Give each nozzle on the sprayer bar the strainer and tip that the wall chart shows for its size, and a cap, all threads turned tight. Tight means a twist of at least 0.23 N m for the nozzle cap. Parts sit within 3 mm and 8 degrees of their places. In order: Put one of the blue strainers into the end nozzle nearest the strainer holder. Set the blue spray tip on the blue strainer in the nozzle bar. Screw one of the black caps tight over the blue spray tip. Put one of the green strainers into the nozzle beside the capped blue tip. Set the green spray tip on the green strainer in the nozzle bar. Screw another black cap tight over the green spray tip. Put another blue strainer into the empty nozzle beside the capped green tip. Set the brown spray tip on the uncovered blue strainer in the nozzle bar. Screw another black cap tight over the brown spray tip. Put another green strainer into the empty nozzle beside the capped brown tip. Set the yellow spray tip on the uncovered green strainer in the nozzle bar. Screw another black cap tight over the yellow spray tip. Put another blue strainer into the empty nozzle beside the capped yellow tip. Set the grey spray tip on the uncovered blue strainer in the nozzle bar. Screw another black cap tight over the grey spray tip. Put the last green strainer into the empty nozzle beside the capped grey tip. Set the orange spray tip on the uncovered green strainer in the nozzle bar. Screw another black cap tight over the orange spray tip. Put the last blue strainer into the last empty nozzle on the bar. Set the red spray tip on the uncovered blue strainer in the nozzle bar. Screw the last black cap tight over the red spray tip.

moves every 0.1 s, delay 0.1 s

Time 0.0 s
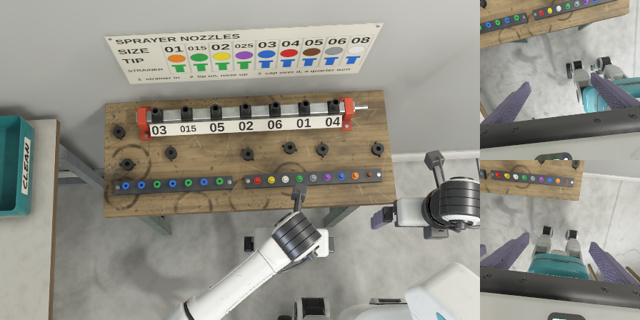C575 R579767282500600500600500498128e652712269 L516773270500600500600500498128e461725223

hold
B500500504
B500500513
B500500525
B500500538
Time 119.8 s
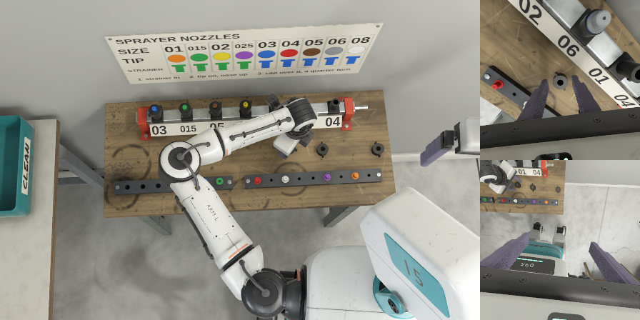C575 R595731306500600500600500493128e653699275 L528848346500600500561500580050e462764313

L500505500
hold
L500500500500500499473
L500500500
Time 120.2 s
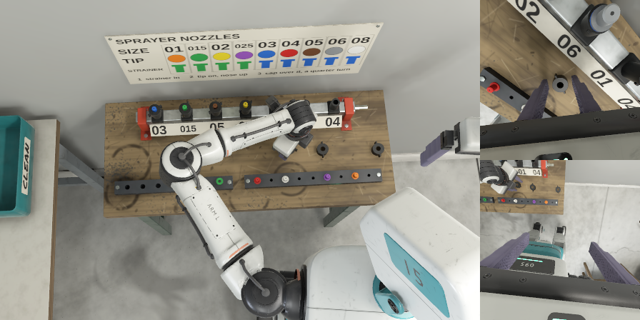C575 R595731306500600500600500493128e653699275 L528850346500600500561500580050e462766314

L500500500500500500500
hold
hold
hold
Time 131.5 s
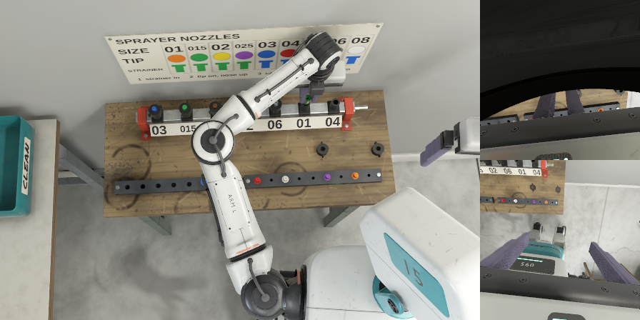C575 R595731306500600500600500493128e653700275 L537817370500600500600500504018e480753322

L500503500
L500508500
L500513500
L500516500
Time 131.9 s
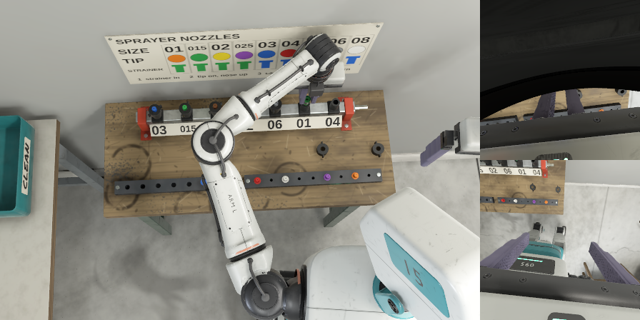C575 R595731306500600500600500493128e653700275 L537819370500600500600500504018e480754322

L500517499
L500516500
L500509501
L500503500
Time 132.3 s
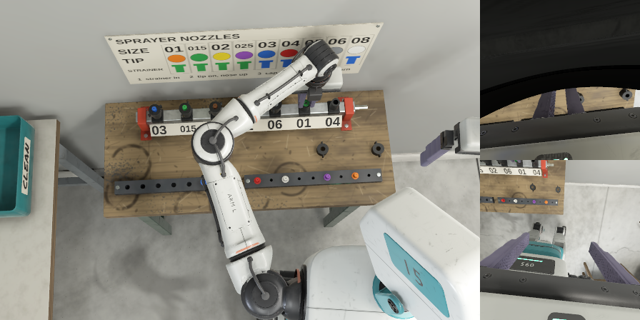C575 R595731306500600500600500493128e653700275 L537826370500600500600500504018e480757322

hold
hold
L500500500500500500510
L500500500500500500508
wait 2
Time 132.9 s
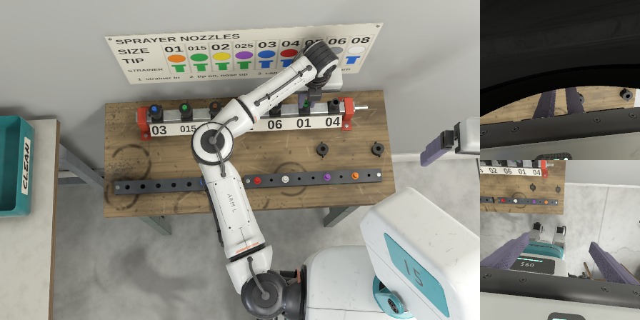C575 R595731306500600500600500493128e653700275 L537826370500600500600500504018e480758322

hold
hold
L500497500
L500490500
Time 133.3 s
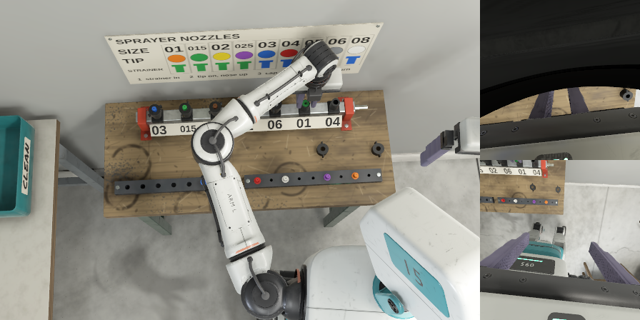C575 R595731306500600500600500493128e653700275 L537826370500600500600500504026e480758322

L504484495500499500500e502489500
L511482485
L519486475500499500500
L525493468500498500500
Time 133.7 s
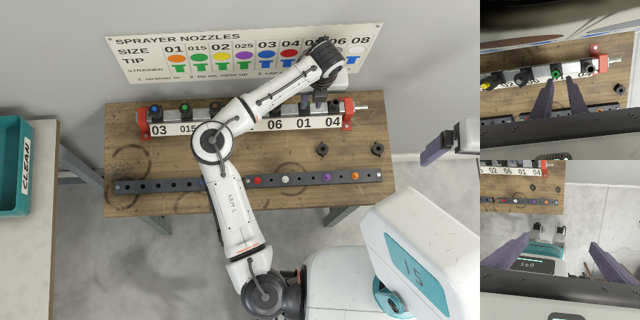C575 R595731306500600500600500493128e653699275 L541820366500600500600500505026e480754322

L528499464
L528504462499498500500
L528508462e511498503
L528511463499499500500
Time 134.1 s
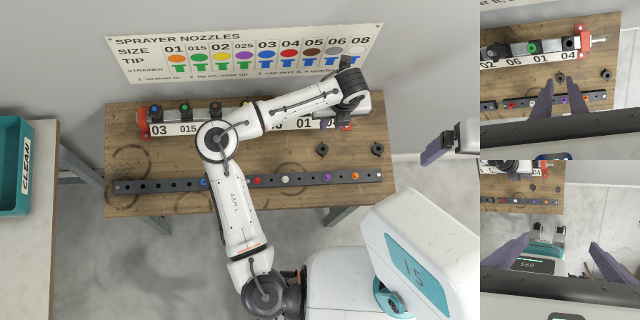C575 R595731306500600500600500493128e653699275 L553820350500600500600500508026e482753322

L527514464500498500500
L526518465
L525523467500498499500
L523528470
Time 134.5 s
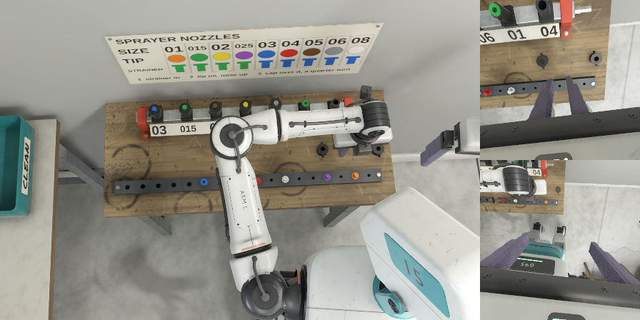C575 R595731306500600500600500493128e653699275 L565827335500600500599500510026e489754324

L518531476499499500500
L512531485499499500500
L505529493e507511501
Re501499498 L502523497500499499500e502509501
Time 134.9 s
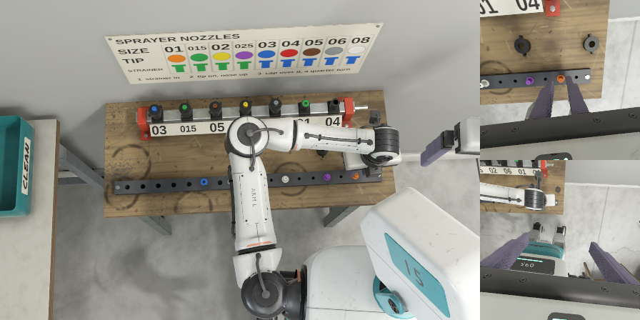C575 R595731306500600500600500493128e653699275 L572840326499600500599501512026e497760326

L500514500
L500506500
hold
hold
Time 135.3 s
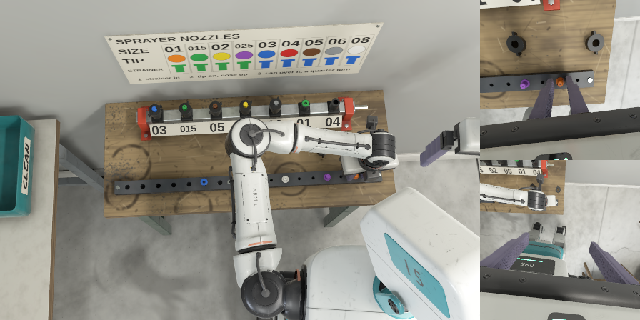C575 R595731306500600500600500493128e653699274 L572845326500600500599500513026e498763326

hold
hold
L500500500500500500481
hold
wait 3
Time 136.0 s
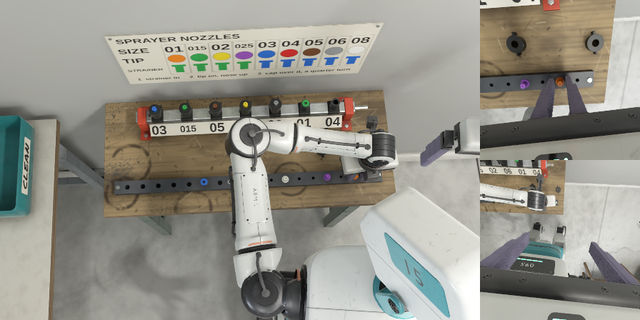C575 R595731306500600500600500493128e653699274 L572845326500600500599500513023e498763326

hold
L500499500
L500491500
L498483502
L492478511
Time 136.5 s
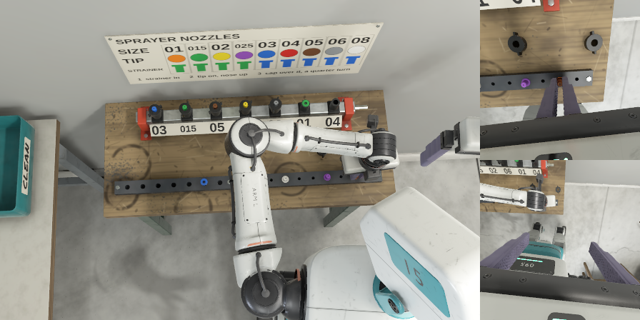C575 R595731306500600500600500493128e653699274 L572843326500600500599500513011e497763326

L484476522
L476475532
L471475537
L470476540
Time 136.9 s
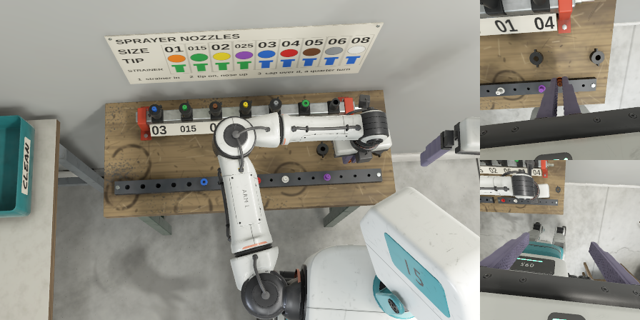C575 R595731306500600500600500493128e653699274 L563832336501600500599499513011e491758325

L470477542
L469479542500500501500e487489495
L469480542
L470483540
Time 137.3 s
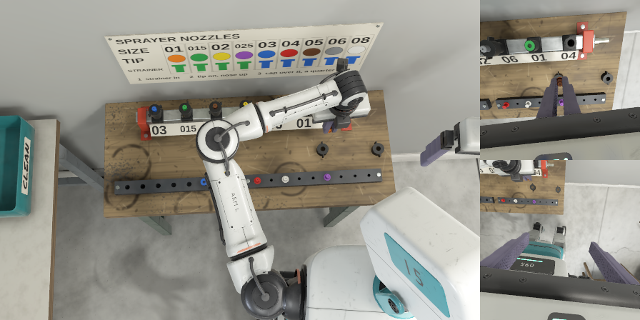C575 R595731306500600500600500493128e653699274 L552823352500600499599500513011e482754322

L472487537
L478494530
L484501521
L491507511
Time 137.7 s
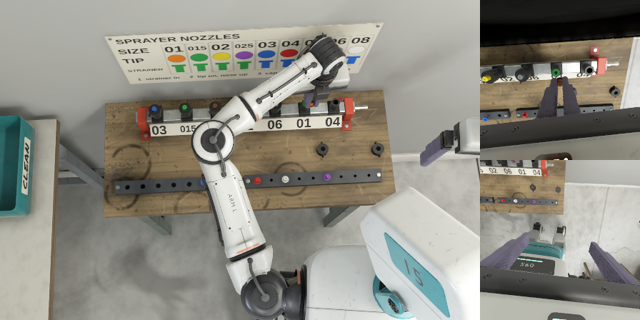C575 R595731306500600500600500493128e653699274 L540818368500600499599500513011e480753322

L497509504
L500507501
hold
hold
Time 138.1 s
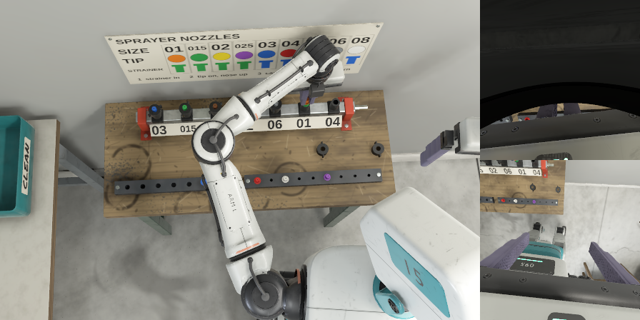C575 R595731306500600500600500493128e653699274 L537821371500600500599500513011e480755322

hold
L500502499
L500505500
L500507500
L500507500
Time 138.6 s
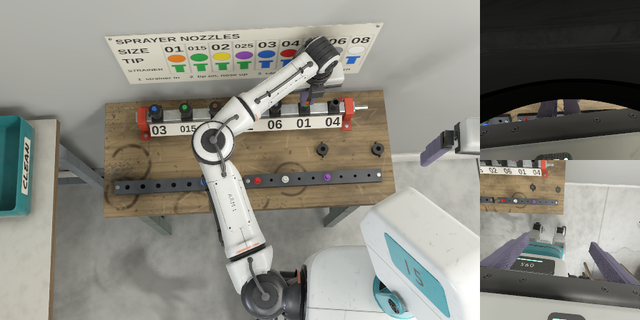C575 R595731306500600500600500493128e653699274 L537822370500600500599500513011e480755322

L500505500
hold
L500500500
hold
L500500500500500500511
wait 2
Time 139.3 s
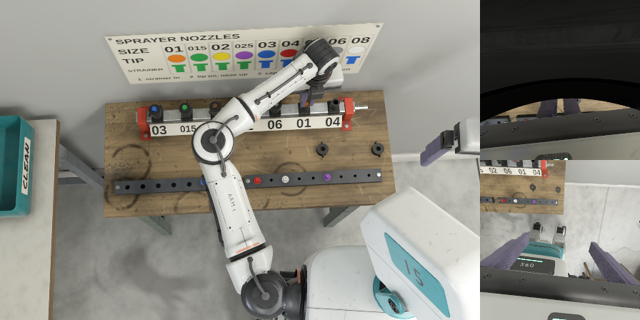C575 R595731306500600500600500493128e653699274 L537824370500600500599500513011e480756322

hold
L500498500
L500490500
L502484498500500500528e500489498
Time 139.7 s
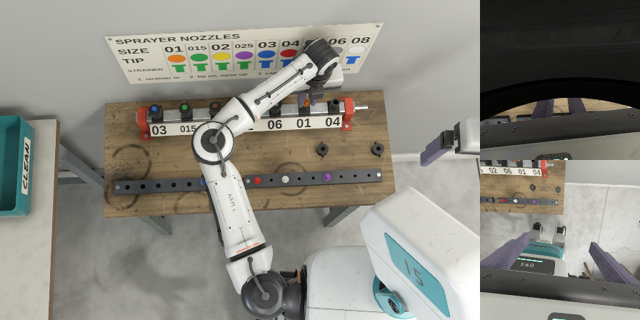C575 R595731306500600500600500493128e653699274 L537824370500600500599500513022e480756322

L508493486500498500500
L514507472500496500500
L517521465500495500500
L518529463500495500500
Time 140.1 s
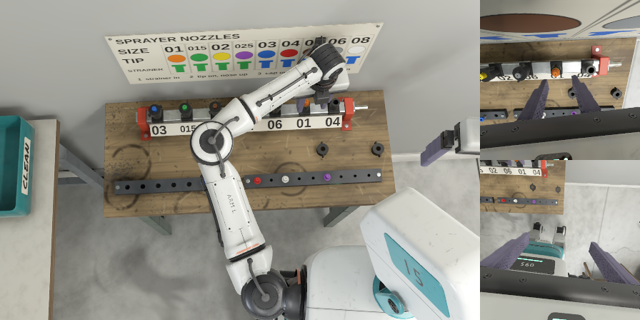C575 R595731306500600500600500493128e653699274 L541821364500600500599500516050e479754321

L518533464500496500500
L516534468500496500500e503511502
L512531476499495500500
L508526484499496499500
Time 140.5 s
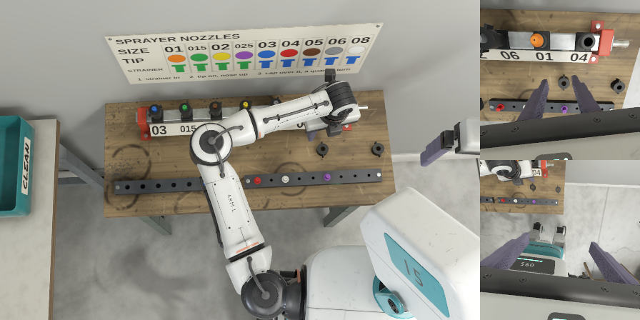C575 R595731306500600500600500493128e653699274 L548833351500600501598500522050e479759322

L504520492
L501515498500499500500
L500508499
L500502500
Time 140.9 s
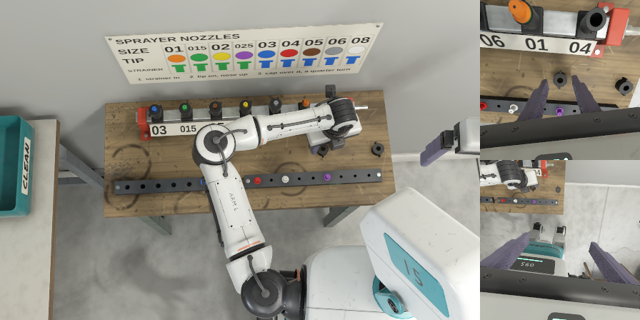C575 R595731306500600500600500493128e653699274 L550844345500600500596500526050e480763322

hold
hold
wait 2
L500510500
L500519500500500500473
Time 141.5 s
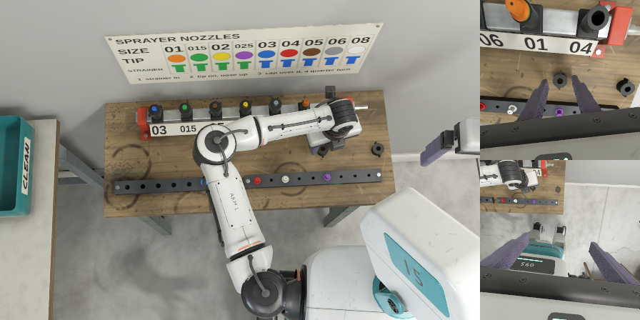C575 R595731306500600500600500493128e653699274 L551845345500600500596500527050e480764322

L500515500
hold
hold
hold
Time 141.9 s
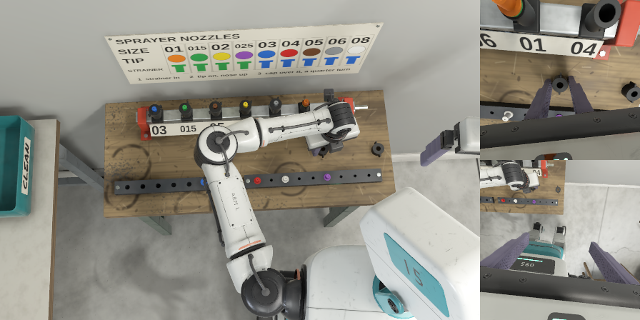C575 R595731306500600500600500493128e653699274 L551850345500600500596500527031e481767323

hold
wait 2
L500489500500500500490
L500477500500499500500
L499466502500494500500e498480499
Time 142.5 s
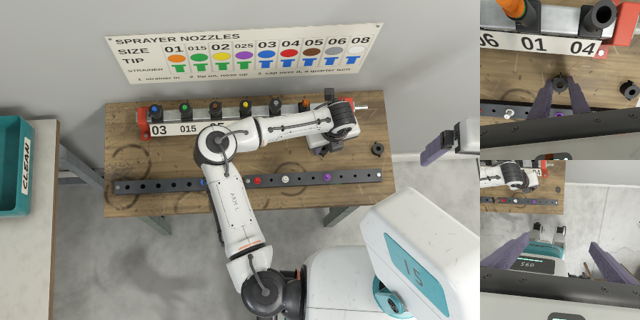C575 R595731306500600500600500493128e653699274 L551848345500600500596500527031e480766322

L498459504500488500500
L496456508500486500500
L494457512499486500500
L492459517499486500500
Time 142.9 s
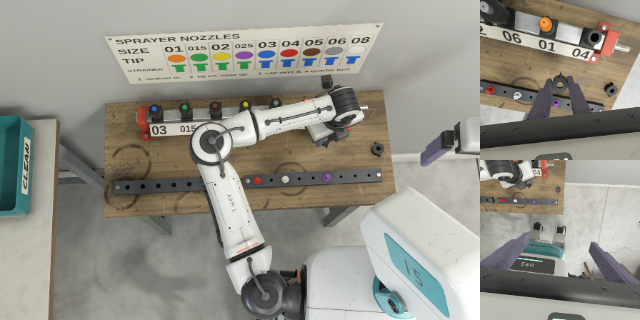C575 R595731306500600500600500493128e653699274 L550832347500600501591500540031e479757322

L489462521500486500500
L487466526500485500500
L485471530500485500500e504485499
L483484534500486501500
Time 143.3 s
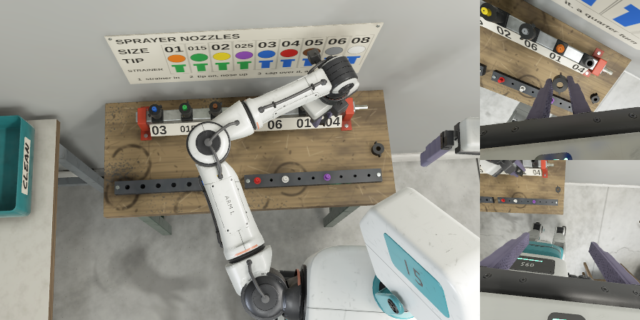C575 R595731306500600500600500493128e653699274 L545815356501600500580500560030e478750320

L483499535501486501500
L487517526501486500500
L493528514501486500500
L497528505
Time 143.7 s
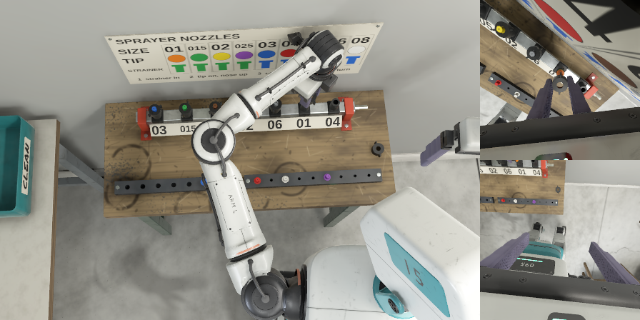C575 R595731306500600500600500493128e653699274 L538815370500600499564500577030e481750321

L499522502501497500500
L500512500
L500504500
hold
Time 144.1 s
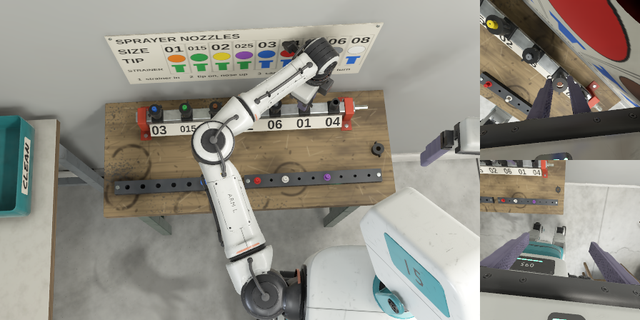C575 R595731306500600500600500493128e653699274 L537823371500600500559500581030e480755322

hold
L500502499
L500504499
L500506500
L500507500
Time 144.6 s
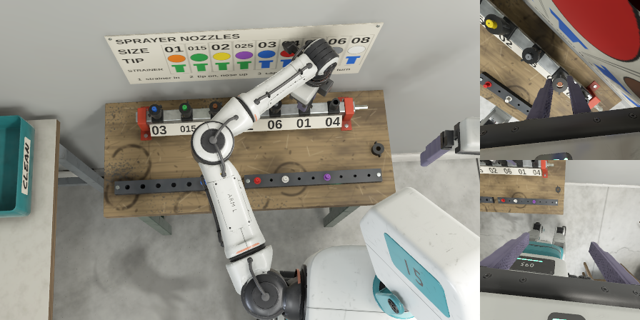C575 R595731306500600500600500493128e653699274 L537824370500600500559500580030e480755322

L500505500
hold
hold
L500503500
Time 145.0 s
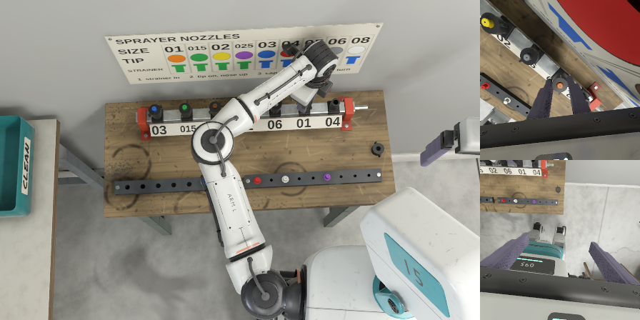C575 R595731306500600500600500493128e653699274 L537826370500600500559500580030e480756322

L500506500500504500500
L500505500500523500500e500500500
L500502500500544500500e502499501
L500502500500554500500
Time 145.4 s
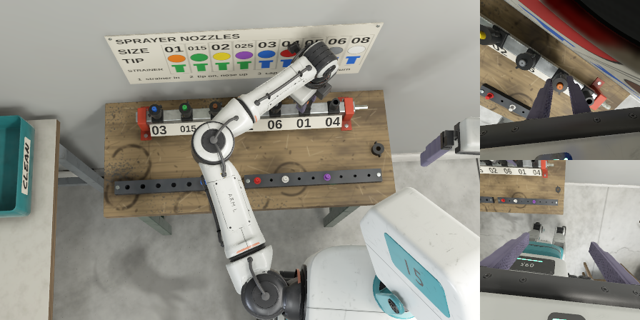C575 R595731306500600500600500493128e653699274 L537827371500600500576500564031e480756322

L500501500500555500500
L500501500500556500500e501502501
L500501500500556500500
L500500500500555500500
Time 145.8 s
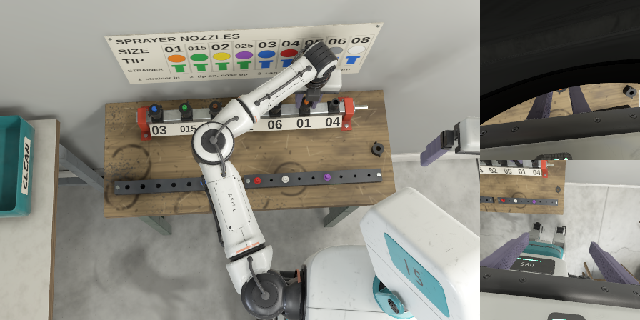C575 R595731306500600500600500493128e653699274 L537827371500600500600500497030e480757322

L500500500500551500500e500500500
L500499500500533500500
L500499500500513500500
hold
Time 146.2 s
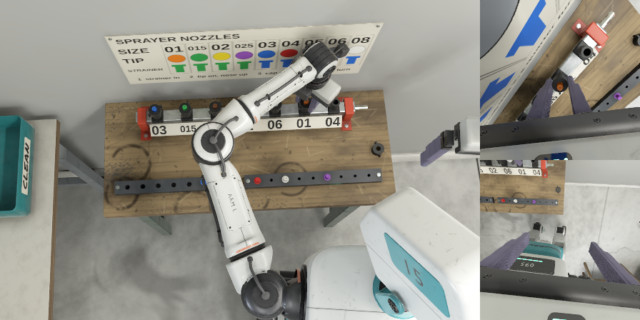C575 R595731306500600500600500493128e653699274 L537828371500600500576500435031e480758322

hold
L500499500500501500517
hold
hold
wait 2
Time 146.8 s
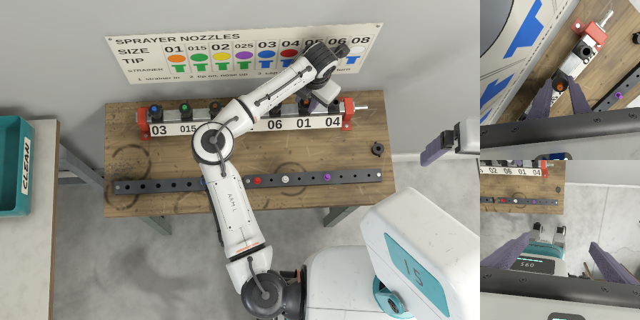C575 R595731306500600500600500493128e653699274 L537827371500600500575500434043e480758322

hold
L500498500
L500486500
L498474497500499500482
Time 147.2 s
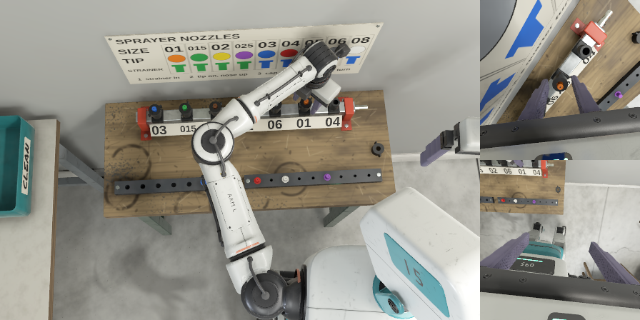C575 R595731306500600500600500493128e653699274 L537826371500600500574500433048e480758322

L485475484500495500500
L471484472500490500500
L461495466499487500500
L458502466499487500500e456499474
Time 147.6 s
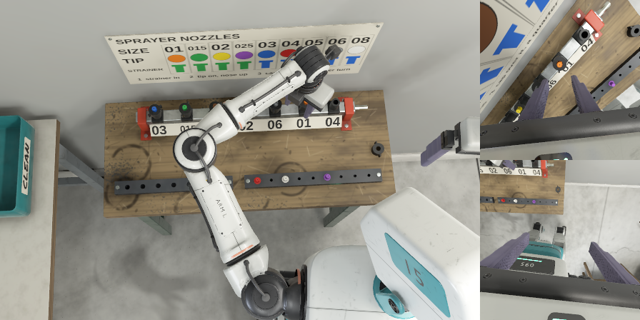C575 R595731306500600500600500493128e653699274 L529817362500600501581501441038e471754318

L457506468499487500500
L456508469499487500500
L456510469499487500500
L456512470499487501500
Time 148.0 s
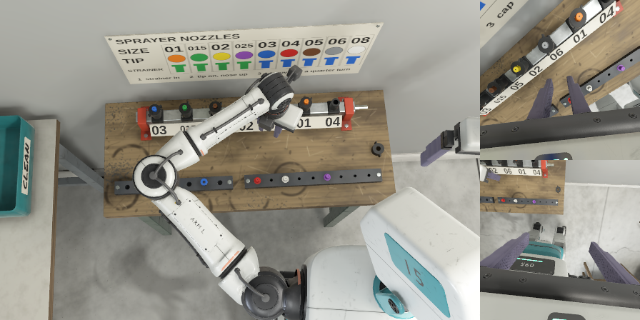C575 R595731306500600500600500493128e653699274 L510820349501600501591500458030e452755305

L456513471499488501500
L456514471499488500500
L456515471499487500500
L457516472499487500500
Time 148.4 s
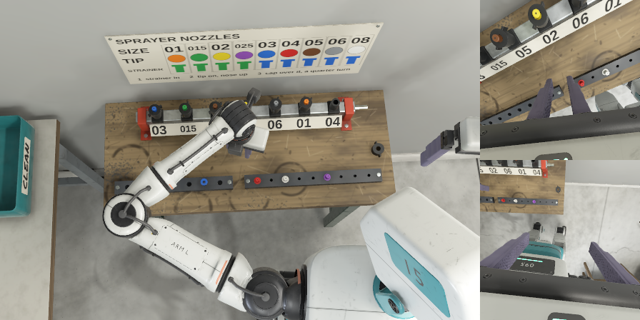C575 R595731306500600500600500493128e653699274 L491826336500600501597500476030e438759286

L458519473499487501500
L460521474499487501500
L467522479499488500500
L477522486500489500500
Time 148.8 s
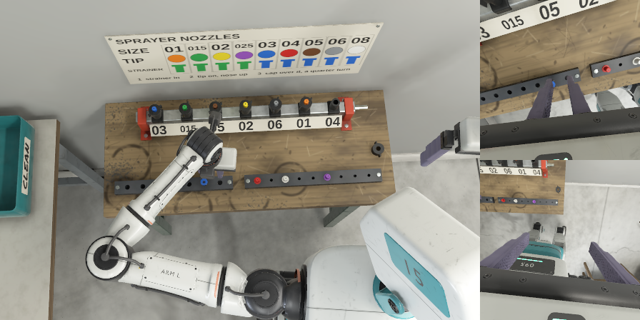C575 R595731306500600500600500493128e653699274 L475833325500600500600500493030e430763265

L489521493500493501500
L497518498
L500510501
L500503500500500500500
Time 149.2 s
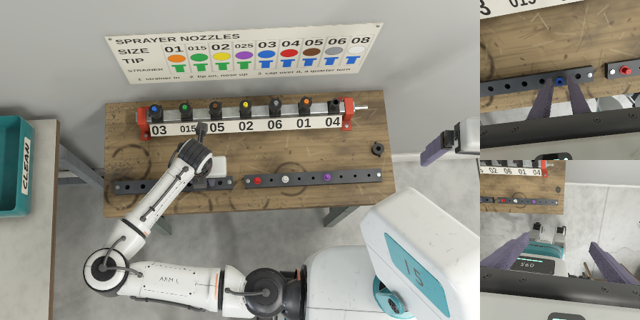C575 R595731306500600500600500493128e653699274 L469843321500600500600500504030e428764259

hold
hold
L500500501500500500485
hold
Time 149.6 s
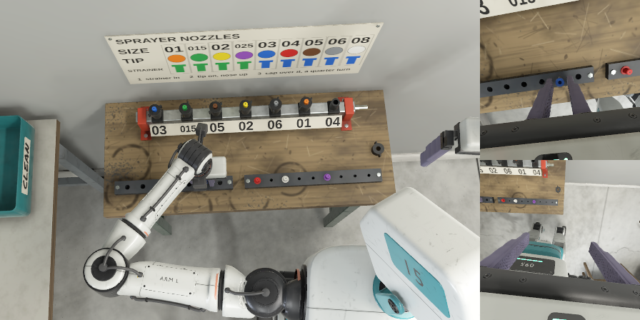C575 R595731306500600500600500493128e653699274 L469843321500600500600500504030e428765259

L500500500
hold
L500498500
L500489500
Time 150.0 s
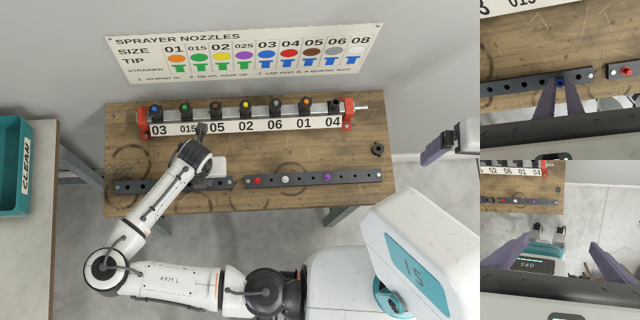C575 R595731306500600500600500493128e653699274 L469843321500600500600500504018e428765259

L502479501500500500496
L513475507
L526474514
L536476520
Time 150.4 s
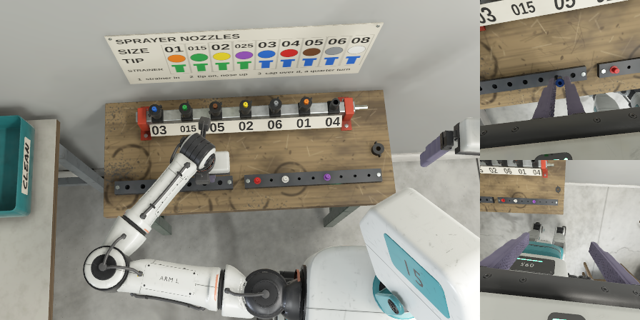C575 R595731305500600500600500493128e653699274 L471835322500600500600500504018e429764261

Re499500500 L541480523e514489546
L543483525e518485547
L543484525e522487546
L544485524
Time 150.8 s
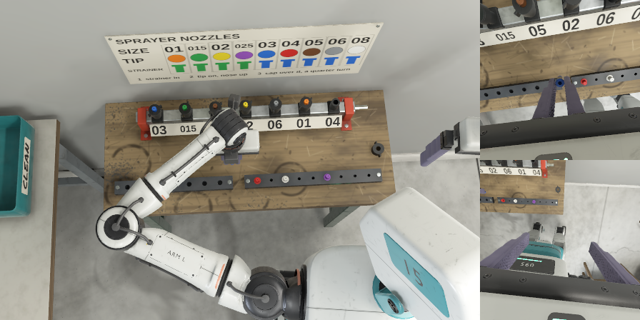C575 R595731306500600500600500493128e653699274 L491825334499600500600501504018e435760280

L545486525
L545488525
L545488525
L545489525
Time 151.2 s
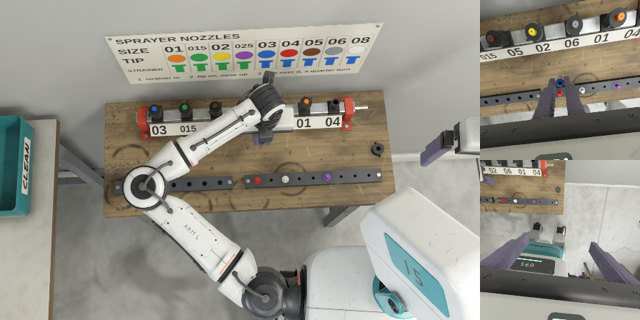C575 R595731306500600500600500493128e653699274 L510819345499600499600501504018e447755299

L545489525e538490530
L545490525e540490527
L545490525e543493525
L545492525e545495522
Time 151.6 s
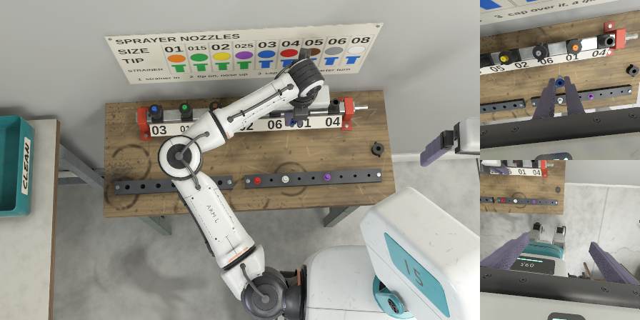C575 R595731306500600500600500493128e653699274 L530814356500600499600500504018e465751314

L545494526e548495519
L544496525
L541499523
L532504519
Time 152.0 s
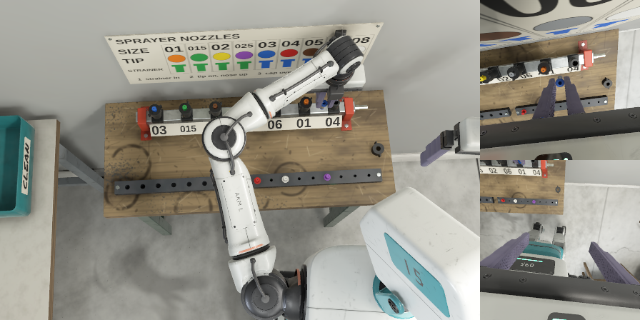C575 R595731306500600500600500493128e653699274 L549812366500600499600500504018e486750323

L522509513
L511511507
L503511503
hold
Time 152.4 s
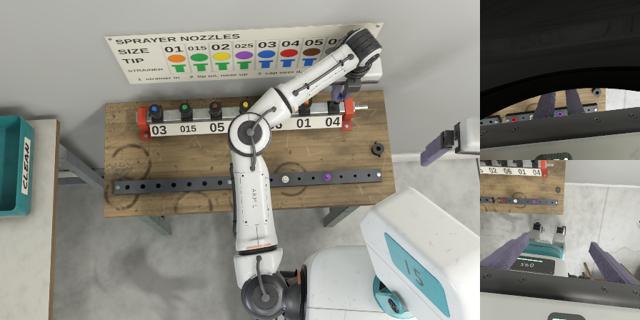C575 R595731306500600500600500493128e653699274 L558816371500600500600500504018e498752325

L499502500
hold
hold
L500503500
L500508501
